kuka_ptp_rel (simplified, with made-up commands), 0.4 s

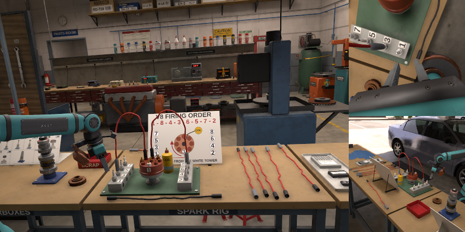R joints 15 -25 126 -5 68 -150, 421 -114 130, 17 -13 -98, -68 -73 -2, 38. Base. Camera -482 -851 598, 90 38 -22, 37 -92 -7

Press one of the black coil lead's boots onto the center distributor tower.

PTP_REL {A1 7.38, A2 4.44, A3 -1.91, A4 7.80, A5 10.80, A6 -1.75}
